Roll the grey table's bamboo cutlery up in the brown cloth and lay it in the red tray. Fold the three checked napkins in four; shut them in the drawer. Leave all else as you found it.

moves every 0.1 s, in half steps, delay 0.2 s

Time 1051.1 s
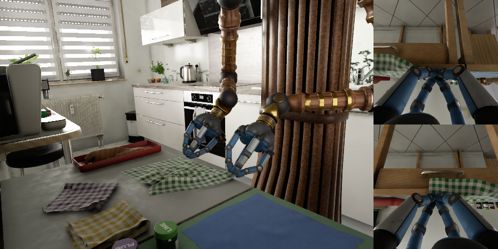C513 R497581484439565455505446416002t500489680i511500680m500511680r488500680e558520620 L532581436438564455578555471005t500514676i510502675m499489676r489500675e678521452

R508502510t500465498i534500499m500539499r466500499
R509502508t500481497i526500498m501527498r475500498
R507502506
R505502505500500502500t500498500i507499500
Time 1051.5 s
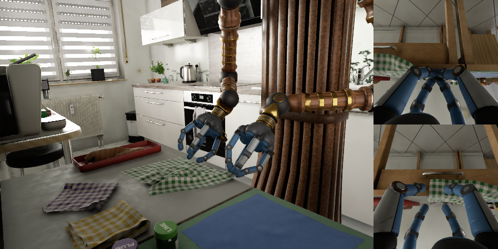C513 R499581486439565455505446416085t500445679i549501680m499550680r451499680e559518622 L532581436438564455578555471005t500514676i510502675m499489676r489500675e678521452

hold
R502504502m500500499
R500506502i500500499m500499500r500501500
R500506502t500501500i499500500r501501500
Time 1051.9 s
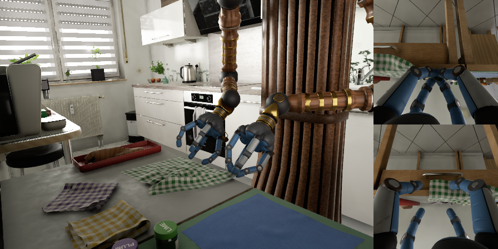C513 R500581487438564455505446416098t500441679i558500679m500559679r442499679e559518622 L533581436438564455578555471005t500514676i510502675m499489676r489500675e678521452

R500508502i499500500
R498510502
R498510502
R498510500
